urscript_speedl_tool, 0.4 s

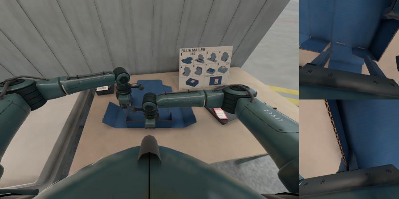R 3 517 274, 1 100 -1, 1 1 100, 3. L -124 454 366, -1 100 -2, 1 -2 -100, 95. Base. Head 0 47. Camera 537, 0 73 68, 100 0 0

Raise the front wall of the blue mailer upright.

speedl(in_tool([0.002, 0.000, 0.028, -0.01, 0.02, -0.02]), a=5) # right
rq_move(255) # right
speedl(in_tool([-0.002, -0.012, -0.040, 0.03, 0.01, 0.02]), a=5) # left
rq_move(27) # left
set_base([0.000, 0.000, 0.000])
set_head([0.00, 0.00])
